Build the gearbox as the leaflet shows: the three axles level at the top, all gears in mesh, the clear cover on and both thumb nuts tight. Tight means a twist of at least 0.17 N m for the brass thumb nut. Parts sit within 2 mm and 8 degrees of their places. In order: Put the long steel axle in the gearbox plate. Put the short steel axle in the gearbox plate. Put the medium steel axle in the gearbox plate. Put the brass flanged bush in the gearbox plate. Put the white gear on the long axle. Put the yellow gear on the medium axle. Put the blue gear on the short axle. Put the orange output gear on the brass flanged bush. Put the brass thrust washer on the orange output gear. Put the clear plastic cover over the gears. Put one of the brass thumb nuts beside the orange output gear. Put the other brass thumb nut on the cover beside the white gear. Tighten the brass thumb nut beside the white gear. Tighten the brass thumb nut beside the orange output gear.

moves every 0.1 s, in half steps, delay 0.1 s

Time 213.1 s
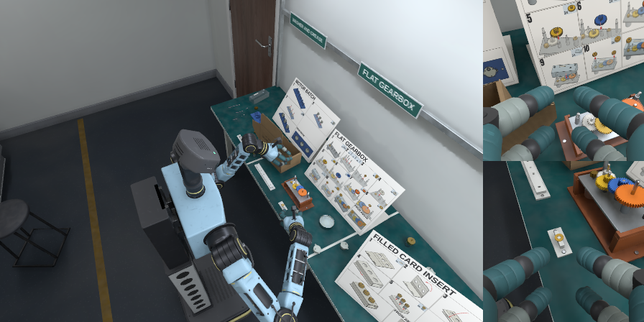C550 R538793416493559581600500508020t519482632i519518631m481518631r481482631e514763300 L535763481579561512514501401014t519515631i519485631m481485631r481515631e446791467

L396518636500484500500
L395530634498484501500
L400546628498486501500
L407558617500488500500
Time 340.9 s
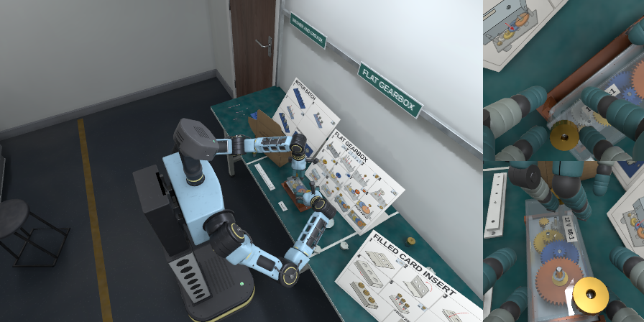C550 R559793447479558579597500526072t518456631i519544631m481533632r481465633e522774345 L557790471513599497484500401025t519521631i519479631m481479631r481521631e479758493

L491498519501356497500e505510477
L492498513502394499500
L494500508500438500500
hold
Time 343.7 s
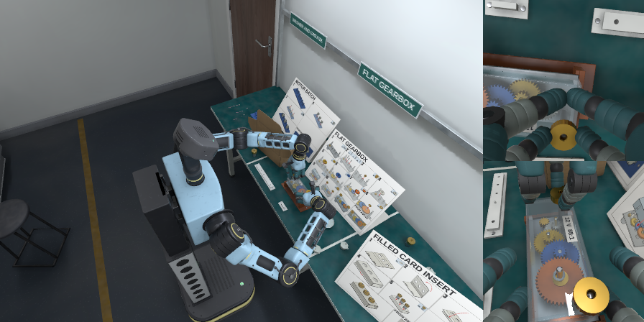C550 R559793447479557579597500526072t518456631i519544631m481533632r481465633e522774345 L548790470487599495468500595000t519509628i519495627m481483630r481517631e482747495

L498498521503650501500
L503498522502650499500
L506498519502644499500
L506498513500606500500
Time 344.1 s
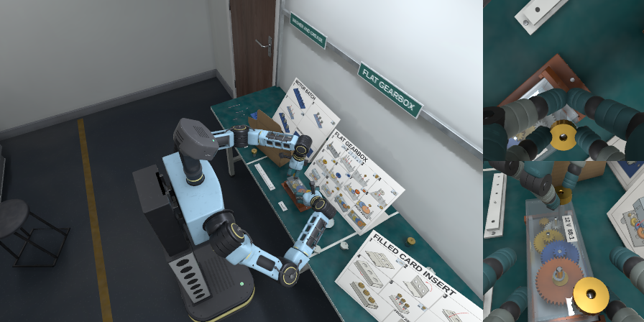C550 R559793447479557579597500526072t518456631i519544631m481533632r481465633e522774345 L548790473487599505537500593000t519509628i519495627m481483631r481517631e483744496

L502498508502562499500
hold
hold
L498498501500502500500
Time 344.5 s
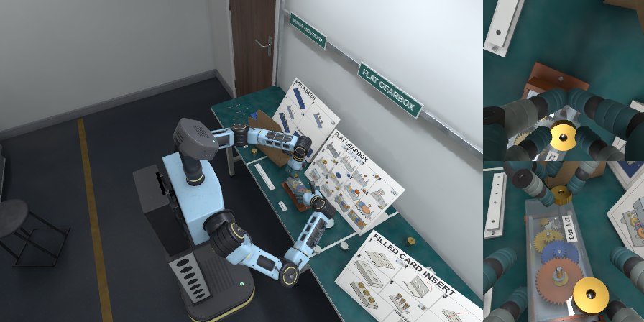C550 R559793447479558579597500526072t518456631i519544631m481533632r481465633e522774345 L549790475490599510568500573000t519509628i519495627m481483630r481517631e482742497

hold
hold
L497498499500494500500i500501499
L497498497500482500500t500502501i500497501m500509497r500490496
L494498494500446500500t500508502i500490503m500502499r500498499
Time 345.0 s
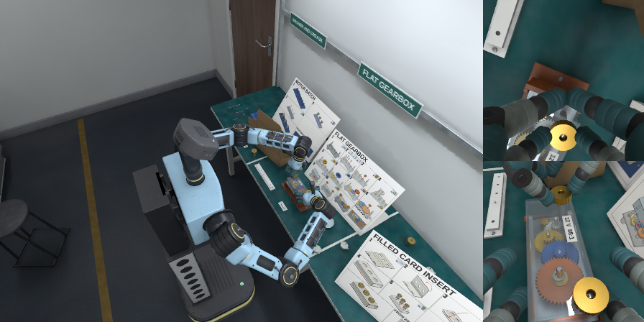C550 R559793447479557579597500526072t518456631i519544631m481533632r481465633e522774345 L549790475490599510568500574000t519509628i519495627m481483631r481517631e483742496

L492498488500406500500t500511503i500485504m500497500r500503500
L493498483500374500500i500486503m500496500r500504500
L493500479500358500500t500505501i500491502r500504500e498512494
L496500480500352500500e497516497
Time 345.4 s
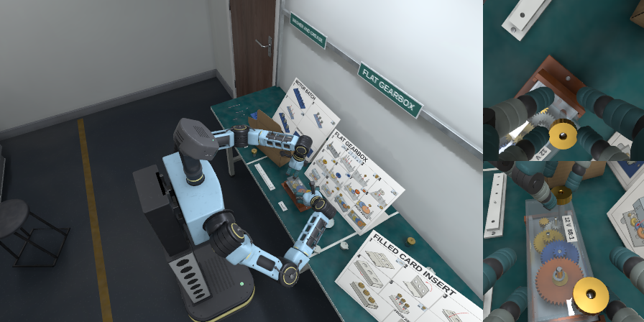C550 R559793447479557579597500526072t518456631i519544631m481533632r481465633e522774345 L548790473487599505534500594019t519519631i519483630m481480631r481520631e483744495

L500498481500350500500r500501500e494516500
L505498482498350501500
L507500483498350501500r500499500
L512500484500350500500
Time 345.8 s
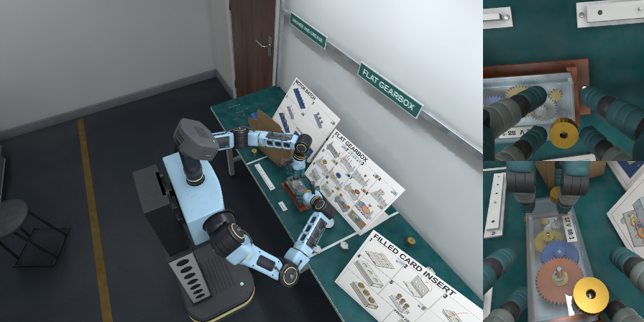C550 R559793447479557579597500526072t518456631i519544631m481533632r481465633e522774345 L548790470488599494457500590025t519521631i519479631m481479631r481522631e482746495

L513500488500348500500
L516498491499348498500
L518500497499348498500
L519498500499350498500
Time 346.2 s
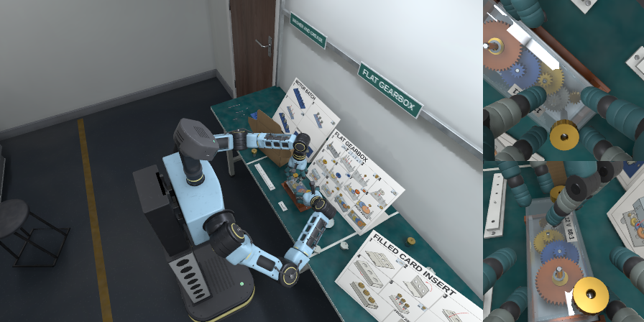C550 R559793447479557579597500526072t518456631i519544631m481533632r481465633e522774345 L551790467497599487402500521025t519521631i519479631m481479631r481521631e480752495

L518498505497350499500
L517498507497350499500e492520496
L514498512499350498500e494518495
L511500515500350500500e497516490
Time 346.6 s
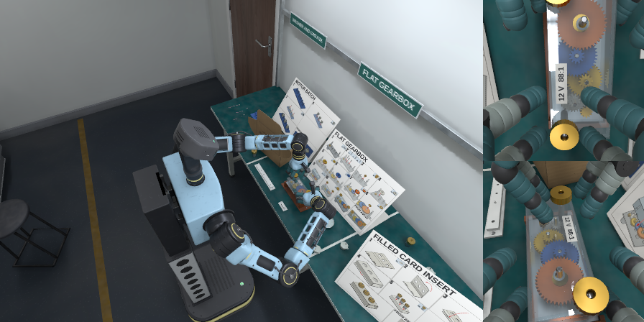C550 R559793447479557579597500526072t518456631i519544631m481533632r481465633e522774345 L555790468508599489417500444025t519521631i519479631m481479631r481521631e479755495

L508500518500350500500e498518486
L504500520500348500500e501516483
L500498521499348498500
L498498520501350497500
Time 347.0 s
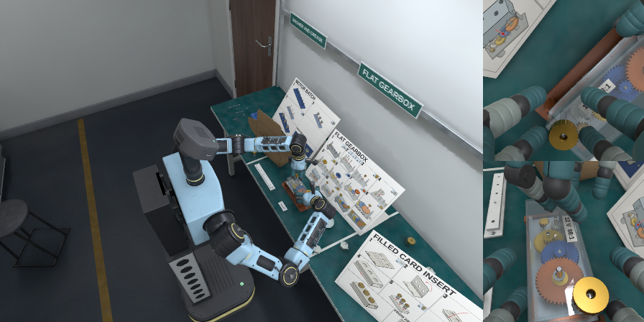C550 R559793447479557579597500526072t518456631i519544631m481533632r481465633e522774345 L556790470513599496474500403025t519521631i519479631m481479631r481521631e478758493

L493498519501358497500
L494500514502394499500
L494500508
L495500504500472500500
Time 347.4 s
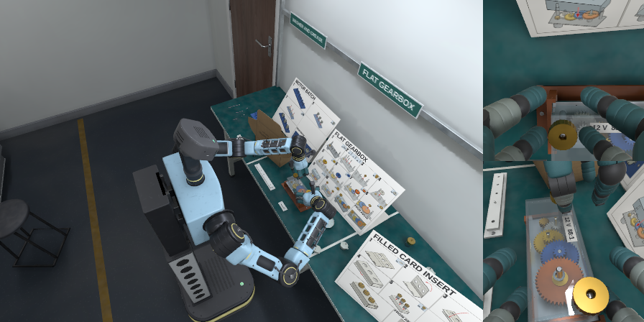C550 R559793447479557579597500526072t518456631i519544631m481533632r481465633e522774345 L556790474512599507551500414025t519521631i519479631m481479631r481521631e479760489

hold
hold
hold
L498498501500506500500t500495500i500505500m500504500r500495500
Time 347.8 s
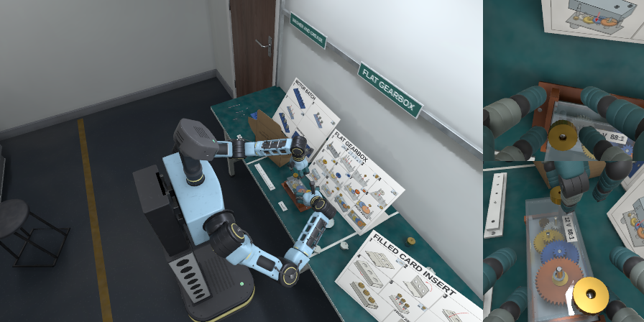C550 R559793447479557579597500526072t518456631i519544631m481533632r481465633e522774345 L556790474511599508558500418025t519521631i519479631m481479631r481521631e479760489

L499498498500518500500
L502498493500556500500i500505500m500504500r500495500
L502500487500596500500i500502500m500501500r500499500
L501500483500628500500t500498499i500504498m500505498r500494498e498482526
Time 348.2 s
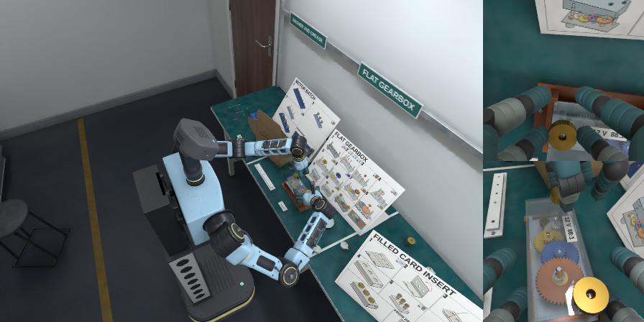C550 R559793447479557579597500526072t518456631i519544631m481533632r481465633e522774345 L556790473512599506544500410016t519516631i519484631m481480631r481518632e479760490

L498500482500642500500t500495498i500509497m500511497r500489496
L496498480500648500500t500492497i500513495m500515495r500485494
L492498482500650500500
L488498483498650501500i500506497
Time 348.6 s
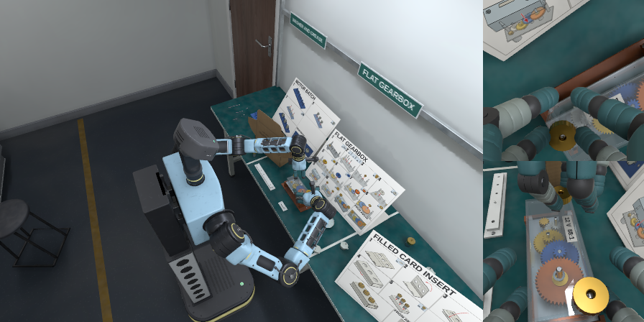C550 R559793447479557579597500526072t518456631i519544631m481533632r481465633e522774345 L556790471513599498481501402005t519512629i519491629m481482631r481517631e479758493

L485498486497650499500i500502499
L482498489498650501500
L479498492498650501500t500505502i500493503m500503499r500495499
L478498496500650500500t500506502i500492503m500502499r500496499
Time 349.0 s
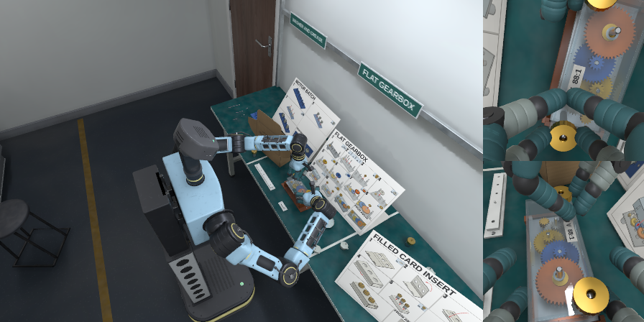C550 R559793447479557579597500526072t518456631i519544631m481533632r481465633e522774345 L554790467506599488411500454000t519509628i519495627m481483630r481517631e479754495

L477498501500652500500t500504501i500495502m500504499r500493498
L477498505500652500500t500497498i500503498m500511496r500487495
L478500509500652500500t500494498i500508497m500513495r500485494
L481498512501650502500i500507497r500485494e514466498
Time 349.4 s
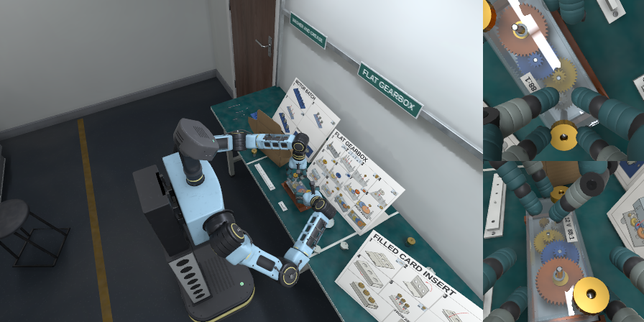C550 R559793447479557579597500526072t518456631i519544631m481533632r481465633e522774345 L551790467497599487403500523007t519513629i519490629m481483630r481518631e480752495

L484498516501650502500
L487498519501650502500
L490498520501650502500
L494498521500652500500
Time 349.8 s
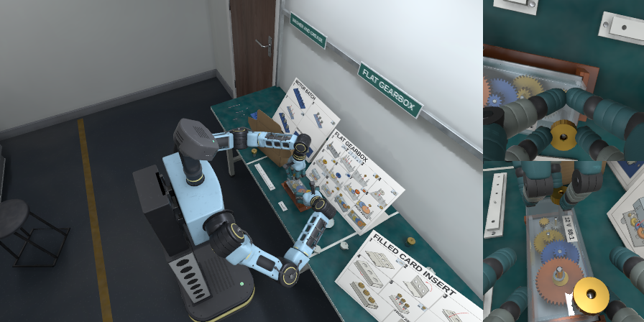C550 R559793447479557579597500526072t518456631i519544631m481533632r481465633e522774345 L548791470488599494459500591000t519509628i519495627m481483630r481517631e482746495

L498498521500652500500
L503498522500652500500
L506498519502644499500
L506498513502606499500
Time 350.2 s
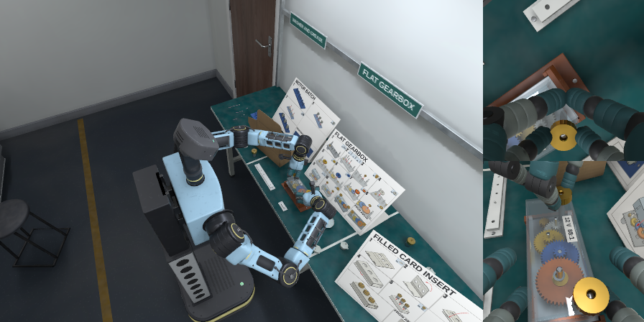C550 R559793447479558579597500526072t518456631i519544631m481533632r481465633e522774345 L548791473487599505538500593000t519509628i519495627m481483630r481517631e483744496

hold
hold
hold
hold
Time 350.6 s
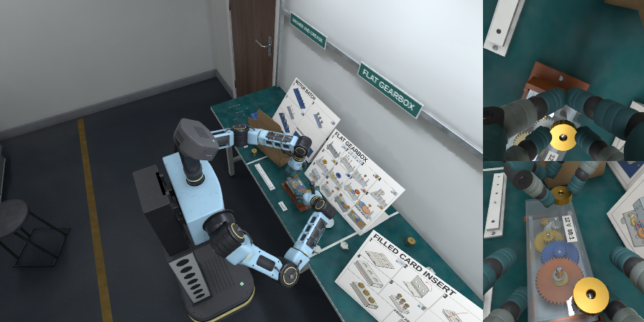C550 R559793447479558579597500526072t518456631i519544631m481533632r481465633e522774345 L549791475490599509567500574000t519509628i519495627m481483630r481517631e483743496

L498498501500502500500
hold
hold
hold
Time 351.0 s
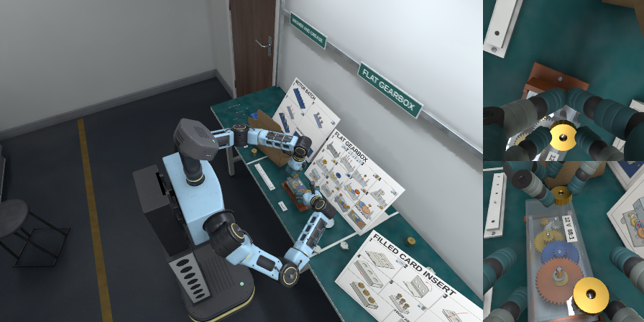C550 R559793447479558579597500526072t518456631i519544631m481533632r481465633e522774345 L549791475490599510568500573000t519509628i519495627m481483630r481517631e483743496

L497498499500494500500
L497498499500482500500t500503500i500497501m500509497r500490496
L494498494500444500500t500508502i500490503m500502499r500498499e504500492
L492498488500404500500t500511503i500485504m500497501r500503500e503504491
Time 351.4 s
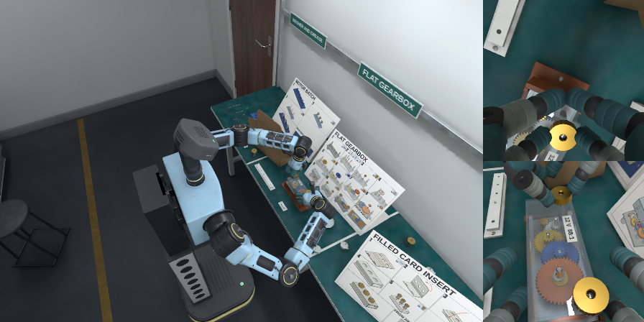C550 R559793447479558579597500526072t518456631i519544631m481533632r481465633e522774345 L549791475489599509565500576000t519510628i519494627m481482630r481517631e483743496

L490498482500372500500t500510503m500497501r500504501e501510491
L493500479500358500500t500506501m500497500r500504500e500514492
L496500480500352500500i500496501m500498500r500503500
L500500479500350500500m500499500r500501500
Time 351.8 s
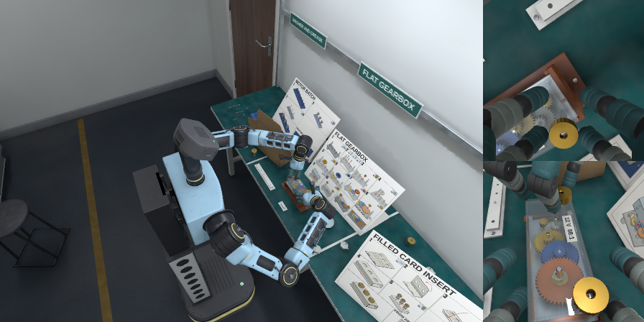C550 R559793447479557579597500526072t518456631i519544631m481533632r481465633e522774345 L548790472486599501505500600024t519521631i519480631m481479631r481521631e483744495

L505498482500350500500
L507500483497350499500
L512500486497350499500
L513500489497348499500
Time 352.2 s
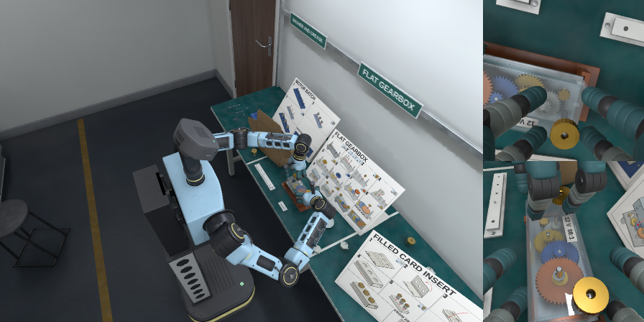C550 R559793447479557579597500526072t518456631i519544631m481533632r481465633e522774345 L549791468491599490425500566026t519521631i519479631m481478631r481522631e481749495

L517498493500348500500e490520503
L518498497500348500500
L519498500500350500500
L518498503497350499500
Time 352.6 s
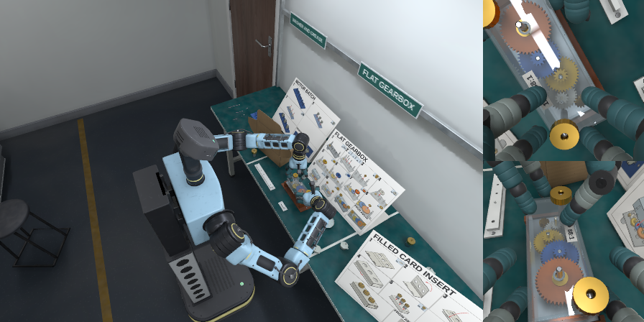C550 R559793447479557579597500526072t518456631i519544631m481533632r481465633e522774345 L552791467500599487400500500026t519521631i519479631m481478631r481522631e480751496

L517498507499350498500
L514500512499350498500
L511500515499350498500
L508500518499350498500
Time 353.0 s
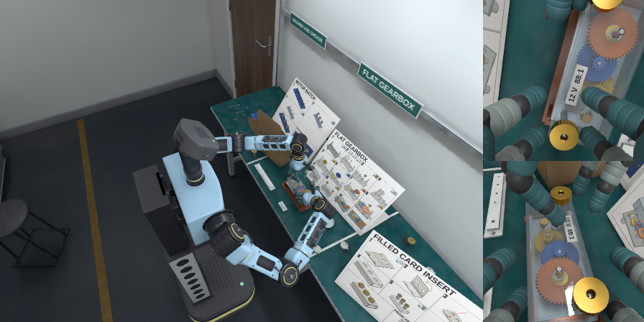C550 R559793447479557579597500526072t518456631i519544631m481533632r481465633e522774345 L555790469510599491430500428026t519521631i519479631m481478631r481522631e479755495

L504500520500350500500e499514484
L502498520500348500500e502510480
L498498520500350500500
L493498519501356497500
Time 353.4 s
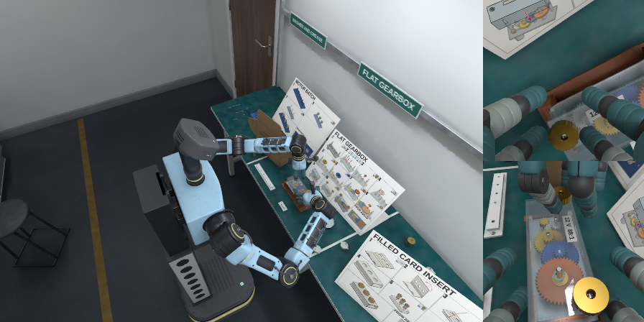C550 R559793447479557579597500526072t518456631i519544631m481533632r481465633e522774345 L556790472513599502514500401026t519521631i519479631m481478631r481522631e479759492

L492498515501394497500
hold
L495500504
hold
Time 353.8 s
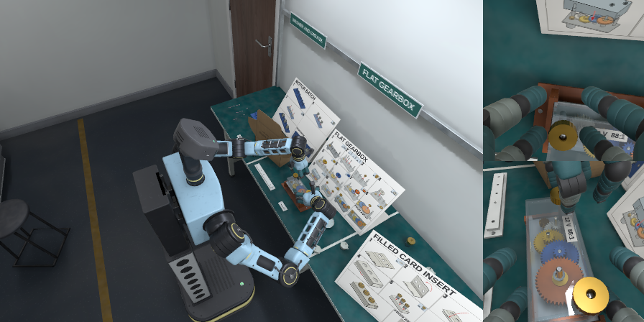C550 R559793447479557579597500526072t518456631i519544631m481533632r481465633e522774345 L556790474512599508556500417026t519521631i519479631m481478631r481522631e479760489

hold
L498498501500498500500
hold
hold
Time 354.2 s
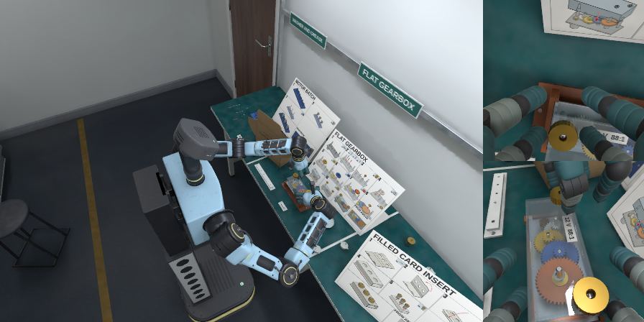C550 R559793447479557579597500526072t518456631i519544631m481533632r481465633e522774345 L556790474512599508557500418026t519521631i519479631m481478631r481522631e479760489

L497500499500506500500t500495500i500505500m500505500r500495500
L499500498500518500500
L502500493500556500500i500505500m500505500r500495500
L502498487500596500500t500496500i500504500m500500499r500499500
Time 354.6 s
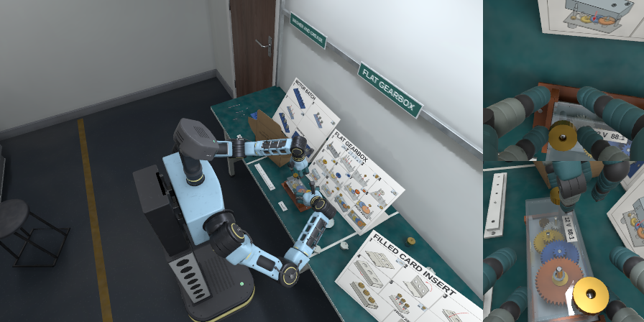C550 R559793447479557579597500526072t518456631i519544631m481533632r481465633e522774345 L556790474512599507553500415018t519517631i519483631m481481631r481519631e479760489

L501500483500628500500t500498499i500504498m500506498r500495498
L498500480500642500500t500495498i500508496m500511496r500489496e498482526
L496500480500648500500t500493497i500512495m500516495r500485494e500478525
L492498482500650500500i500510496m500515495
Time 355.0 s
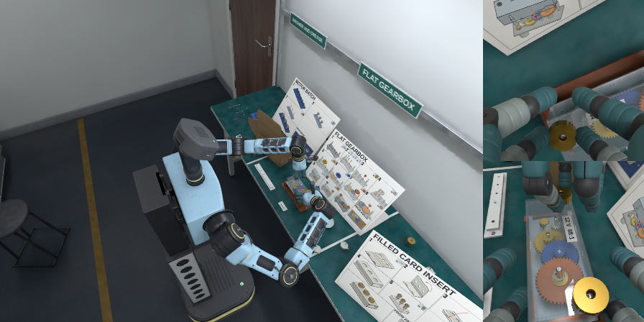C550 R559793447479557579597500526072t518456631i519544631m481533632r481465633e522774345 L556791471514599499491501400008t519513630i519489629m481482631r481517631e478759492

L488498483498650501500
L484498484498650501500
L482498489498650501500
L479498492498650501500
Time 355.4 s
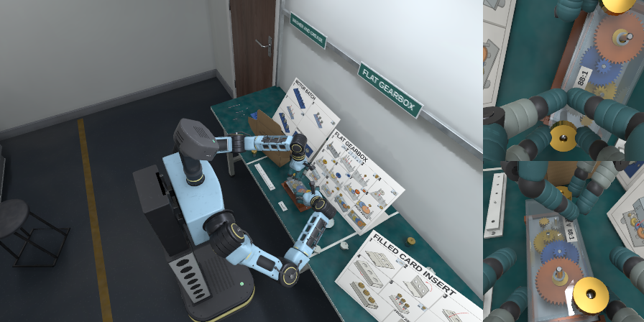C550 R559793447479557579597500526072t518456631i519544631m481533632r481465633e522774345 L555791468508599490422500438000t519509628i519495627m481483631r481517631e479755495

L478498496498650501500t500505502i500493503m500504499r500495499
L477498499500650500500t500506502i500492503m500503499r500496499
L476498503500652500500t500504501i500495502m500506498r500493498
L478500509500652500500t500497499i500504499m500511496r500487496
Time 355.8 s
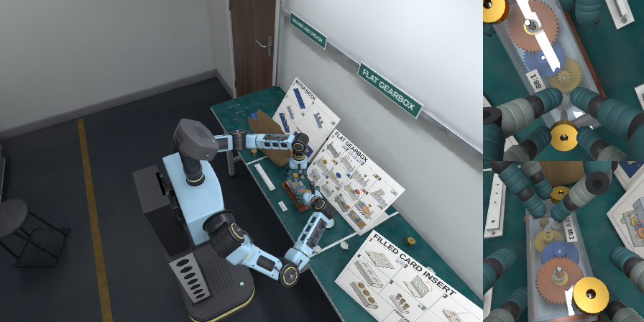C550 R559793447479557579597500526072t518456631i519544631m481533632r481465633e522774345 L551791467498599487401500513007t519514630i519490629m481483631r481518631e480752495

L481500512500652500500t500494498i500508497m500514495r500484494
L484500516501650502500t500495498i500507497r500485494e515468493
L487498519501650502500e511466496
L490498520501650502500m500513495
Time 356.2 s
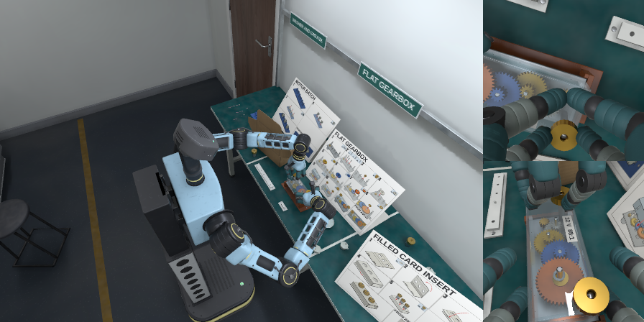C550 R559793447479558579597500526072t518456631i519544631m481533632r481465633e522774345 L548791469489599492441500581000t519509628i519495627m481484631r481517631e481749495

L494498521500650500500
L498498521500650500500t500505502i500493503m500504499r500494498
L503500522500652500500t500506502i500492503m500503499r500496499
L506498519502644499500t500504501i500495502m500506498r500493498
